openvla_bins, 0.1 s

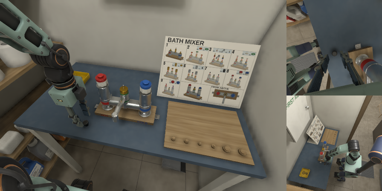R -252 90 561, -2 71 71, 20 -69 69, 44. Base. Camera 528, 2 -70 -71

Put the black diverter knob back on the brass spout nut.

128 132 133 128 129 129 74 128 128 128
